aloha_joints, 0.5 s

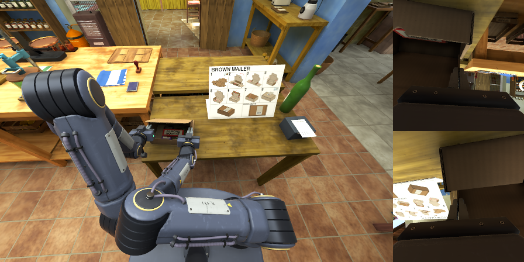R joints -91 88 -49 116 61 -32 18, 481 54 100, 96 -3 -26, 3 100 3, 2. L joints -16 33 -42 138 -22 -53 8, 477 281 122, 88 0 -48, -2 100 -3, 2. Torso joints 585. Base. Head 2 54. Camera 45 4 705, 58 2 -81, 4 -100 0
[-0.282, 0.567, -0.727, 2.410, -0.391, -0.933, 0.145, 0.02, -1.596, 1.529, -0.848, 2.032, 1.064, -0.558, 0.322, 0.02, 0.585, 0.000, 0.000, 0.000, 0.035, 0.950]

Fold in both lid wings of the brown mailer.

[-0.286, 0.560, -0.729, 2.408, -0.393, -0.916, 0.145, 0.12, -1.596, 1.530, -0.848, 2.031, 1.067, -0.556, 0.322, 0.00, 0.585, 0.000, 0.000, 0.000, 0.037, 0.950]
